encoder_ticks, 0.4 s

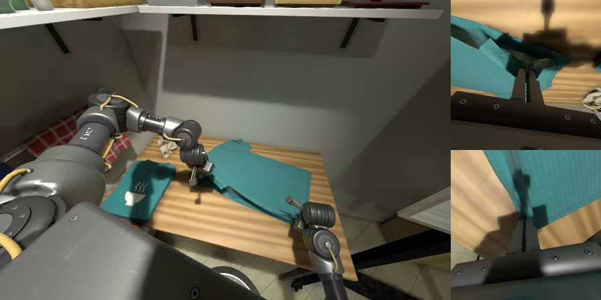R joints 7 6 -24 108 12 -99 114, 471 -173 78, 26 -1 -97, 95 -20 25, 3. L joints 84 45 -107 119 -67 -30 160, 479 285 177, 29 0 -96, 1 100 0, 4. Torso joints 878. Base. Head 23 46. Camera 124 32 776, 64 27 -72, 39 -92 0
2125,2115,1776,3278,2182,927,3349,3,3004,2558,828,3406,1281,1706,3873,4,878,0,0,2048,2309,2570

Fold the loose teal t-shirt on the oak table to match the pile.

2095,2117,1788,3302,2127,930,3213,0,2997,2567,793,3487,1273,1653,3942,6,878,0,0,2048,2308,2569
